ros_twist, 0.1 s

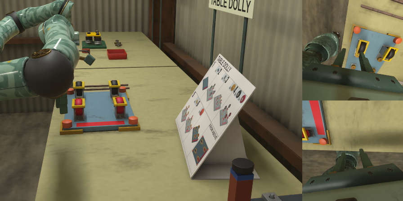R 394 -79 141, 0 1 -100, 25 -97 -1, 42. L 392 351 164, 0 0 -100, 100 0 0, 42. Base. Camera 462 -1062 495, 18 93 -33, 98 -18 2

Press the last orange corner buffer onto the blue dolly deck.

right_twist: {linear: {x: -0.006, y: -0.172, z: 0.072}, angular: {x: 0.00, y: 0.00, z: 0.00}}
right_gripper: {position: 0.042}
left_twist: {linear: {x: -0.006, y: -0.017, z: 0.018}, angular: {x: 0.00, y: 0.00, z: 0.00}}
left_gripper: {position: 0.042}
cmd_vel: {linear: {x: 0.000, y: 0.000}, angular: {z: 0.00}}
